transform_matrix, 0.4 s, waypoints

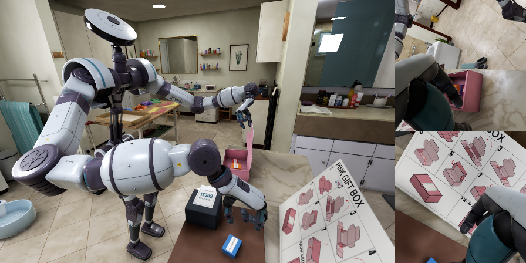R 815 -407 131, -1 1 -100, 100 6 -1, 35, tips 22 20 153, 21 96 154, 8 54 93. L 736 308 179, 38 -30 -87, 63 78 0, 17, tips 21 -32 153, 23 -84 155, 9 -54 93. Base. Camera 835 -812 585, -34 86 -38, 93 36 -3
right matrix: -0.056 0.998 -0.007 0.815 0.998 0.056 0.010 -0.407 0.010 -0.006 -1.000 0.131; gripper: 0.035; thumb: 0.022 0.020 0.153; index: 0.021 0.096 0.154; middle: 0.008 0.054 0.093
left matrix: -0.681 0.625 0.380 0.736 0.548 0.780 -0.302 0.308 -0.486 0.002 -0.874 0.179; gripper: 0.017; thumb: 0.021 -0.032 0.153; index: 0.023 -0.084 0.155; middle: 0.009 -0.054 0.093
base: 0.000 0.000 0.000

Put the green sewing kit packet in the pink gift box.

right matrix: 0.262 0.965 0.000 0.843 0.965 -0.262 0.000 -0.486 0.000 0.000 -1.000 0.126; gripper: 0.036; thumb: 0.021 0.019 0.153; middle: 0.008 0.055 0.093
left matrix: -0.682 0.626 0.380 0.736 0.547 0.780 -0.303 0.308 -0.486 0.002 -0.874 0.179; thumb: 0.022 -0.031 0.153; index: 0.023 -0.083 0.155
